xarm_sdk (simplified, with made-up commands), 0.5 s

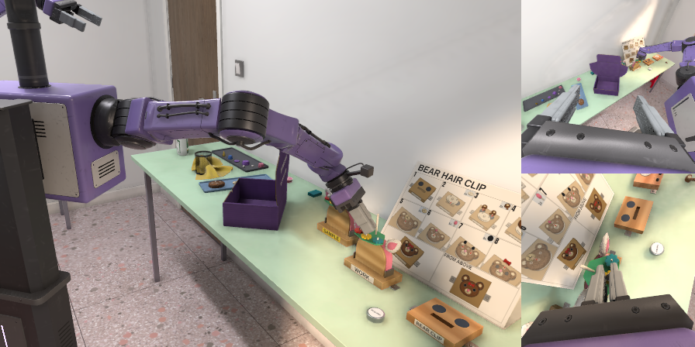R 233 -782 151, -14 -60 -79, -97 24 -1, 11. L 438 110 637, 17 -87 -47, -98 -12 -15, 94. Base. Camera -782 -761 647, 91 24 -34, 25 -97 0
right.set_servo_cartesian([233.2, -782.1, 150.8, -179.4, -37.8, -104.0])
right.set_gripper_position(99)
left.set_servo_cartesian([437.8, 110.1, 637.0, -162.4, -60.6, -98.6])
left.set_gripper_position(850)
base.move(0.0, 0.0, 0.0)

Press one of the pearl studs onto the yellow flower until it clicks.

right.set_servo_cartesian([233.2, -782.3, 136.2, -179.4, -37.8, -104.0])
right.set_gripper_position(0)
base.move(0.1, 0.0, 0.0)
